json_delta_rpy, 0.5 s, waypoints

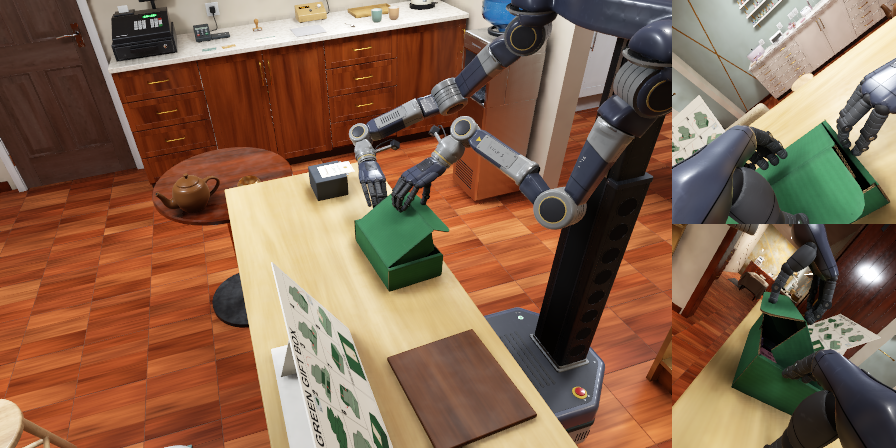R 499 -217 64, 5 40 -91, 8 91 41, 96, tips 15 -12 123, 20 97 127, 4 106 125, -12 107 122, -28 104 102. L 460 -78 153, 18 1 -98, -98 -8 -18, 67, tips 15 -5 124, 21 -88 125, 4 -87 125, -12 -88 122, -27 -89 109. Base. Camera 893 949 914, -17 -79 -60, -96 26 -7

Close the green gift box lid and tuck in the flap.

{"right": {"position": {"x": -0.7, "y": -2.2, "z": -10.1}, "rotation": {"roll": -2.0, "pitch": 0.6, "yaw": -0.6}, "grip": 0.89, "thumb": {"thumb_x": -0.4, "thumb_y": 0.5, "thumb_z": -0.1}, "index": {"index_x": 0.9, "index_y": 7.1, "index_z": -2.2}, "middle": {"middle_x": 1.0, "middle_y": -9.5, "middle_z": 1.1}, "ring": {"ring_x": 0.0, "ring_y": 0.1, "ring_z": -0.2}, "little": {"little_x": 0.1, "little_y": 0.1, "little_z": 0.4}}, "left": {"position": {"x": 23.3, "y": 2.0, "z": -24.0}, "rotation": {"roll": 0.8, "pitch": -5.3, "yaw": -0.1}, "grip": 0.57, "thumb": {"thumb_x": -0.4, "thumb_y": -2.2, "thumb_z": -0.2}, "index": {"index_x": 0.0, "index_y": 0.3, "index_z": 0.2}, "middle": {"middle_x": 0.0, "middle_y": -0.4, "middle_z": -0.3}, "ring": {"ring_x": 0.0, "ring_y": 0.2, "ring_z": 0.0}, "little": {"little_x": -0.4, "little_y": -1.7, "little_z": -0.1}}, "base": {"forward": -0.3, "left": 0.4, "turn_left": 0.0}}
